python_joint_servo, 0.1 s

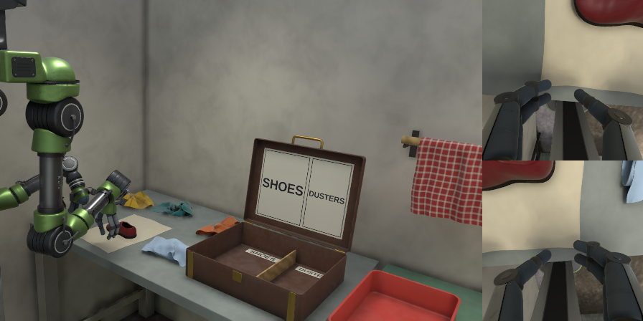R joints -15 -12 125 39 -98 115, 360 -75 847, 0 0 -100, 0 -100 0, 34, tips 0 -26 145, 12 25 146, -12 25 146. L joints -10 -13 125 40 -101 112, 361 102 847, 0 0 -100, 0 -100 0, 34, tips 0 26 145, 12 -25 146, -12 -25 146. Torso joints 608. Base. Camera -603 -1374 1532, 80 56 -23, 58 -81 5
right.servo_j([-0.262, -0.215, 2.175, 0.680, -1.704, 2.013])
right.gripper.move(0.034)
right.move_thumb(0.000, -0.026, 0.145)
right.move_index(0.012, 0.025, 0.146)
right.move_middle(-0.012, 0.025, 0.146)
left.servo_j([-0.170, -0.224, 2.182, 0.702, -1.762, 1.951])
left.gripper.move(0.034)
left.move_thumb(0.000, 0.026, 0.145)
left.move_index(0.012, -0.025, 0.146)
left.move_middle(-0.012, -0.025, 0.146)
torso.move(0.608)
base.move(0.000, 0.000, 0.000)

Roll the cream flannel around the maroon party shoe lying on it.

right.servo_j([-0.267, -0.236, 2.152, 0.675, -1.667, 1.989])
right.move_thumb(0.000, -0.027, 0.146)
left.servo_j([-0.161, -0.240, 2.156, 0.699, -1.735, 1.917])
left.gripper.move(0.035)
left.move_thumb(0.000, 0.027, 0.145)
left.move_index(0.012, -0.026, 0.147)
left.move_middle(-0.012, -0.026, 0.147)
